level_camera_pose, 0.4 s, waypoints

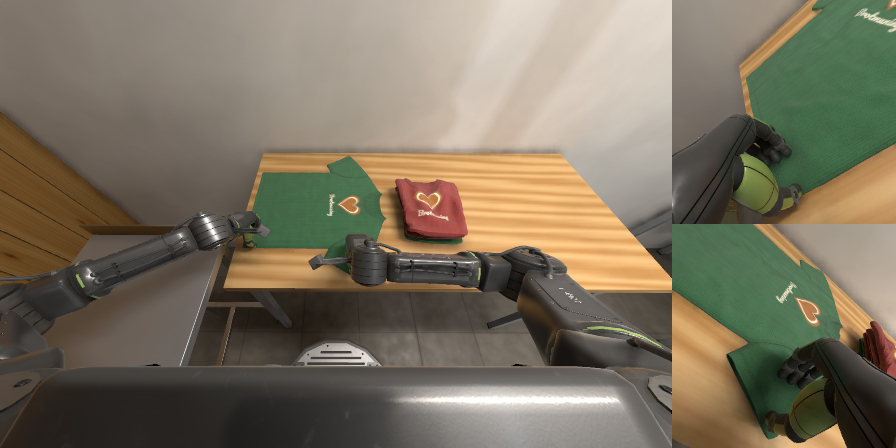R 45 585 283, -1 100 0, 0 0 100, 41, tips 15 19 125, 21 75 126, 3 75 125, -13 76 122, -28 77 109. L -246 585 360, 0 100 1, 0 1 -100, 34, tips 15 -22 124, 21 -71 125, 3 -71 125, -12 -72 122, -27 -74 109. Base. Head 0 55. Camera 601, 0 82 57, 100 0 0
R511646321499600500500500600041t500500500i500500500m500500500r500500500l500500500 L438646340500600501500501400034t500500500i500500500m500500500r500500500l500500500 B500500500 E500500

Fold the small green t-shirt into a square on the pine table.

R511647321499600500500500600029t500506500i500493500m501495500r500494500l500493500 L438647340500600501500501400023t500495500i500506500m500505500r500507500l500504500
